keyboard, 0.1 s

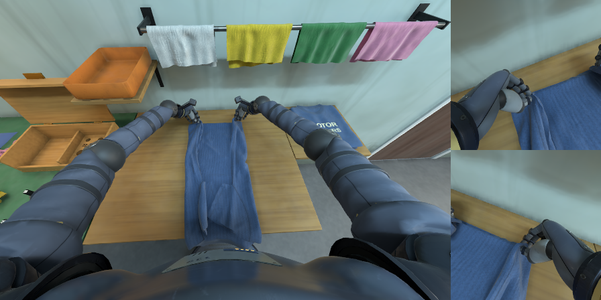R 63 586 633, -39 92 -2, -5 0 100, 0, tips 16 44 122, 21 57 125, 4 56 124, -12 53 122, -27 55 109. L -155 588 617, 39 92 2, 5 0 -100, 0, tips 16 -43 123, 21 -57 125, 4 -54 125, -12 -50 122, -28 -53 109. Base. Head -3 54. Camera 1444, 0 81 58, 100 0 0

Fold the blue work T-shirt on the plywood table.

R> a8 f2 j1 L> d8 f2 w1 l1
